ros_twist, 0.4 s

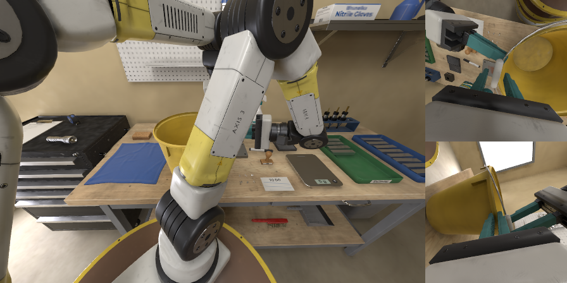R 195 -431 262, 89 44 -13, 12 6 99, 11. L 225 -458 299, 2 -31 -95, 71 68 -20, 42. Camera -77 -67 520, 57 -60 -56, -72 -69 0

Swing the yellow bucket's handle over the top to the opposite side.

right_twist: {linear: {x: 0.000, y: 0.000, z: 0.000}, angular: {x: 0.00, y: 0.00, z: 0.00}}
right_gripper: {position: 0.000}
left_twist: {linear: {x: 0.001, y: -0.009, z: -0.026}, angular: {x: 0.00, y: 0.01, z: -0.01}}
left_gripper: {position: 0.019}
